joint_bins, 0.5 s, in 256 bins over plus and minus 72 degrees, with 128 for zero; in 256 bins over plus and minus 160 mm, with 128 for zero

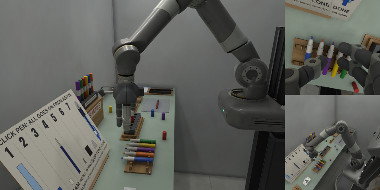R joints 11 33 42 107 -48 61 108, 549 189 138, 3 -5 -100, 23 -97 5, 17, tips 0 -21 176, 30 19 178, 0 19 178, -30 124 157. Torso joints 777. Base. Camera 365 950 522, 15 -94 -32, -99 -15 -1

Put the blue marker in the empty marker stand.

94 161 111 84 116 179 135 29 128 128 128 128 128 128 128 128 128 128 128 128 128 128 128 128
